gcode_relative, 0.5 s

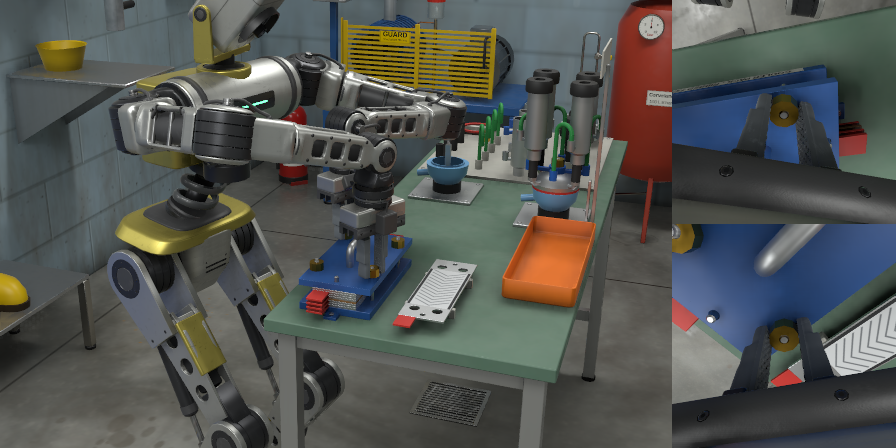R 410 -38 61, 0 0 -100, 22 98 0, 25. L 269 77 62, 0 0 -100, 12 99 0, 24. Base. Camera 1244 -1231 708, -57 74 -36, 80 61 0

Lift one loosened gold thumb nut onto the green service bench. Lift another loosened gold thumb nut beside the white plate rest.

T1 G91 G1 X-0.2 Y-0.1 Z-0.2 A-0.2 B-0.4 C-51.2 S33.2
T2 G91 G1 X0.0 Y0.0 Z0.4 A0.0 B0.0 C-51.4 S39.1
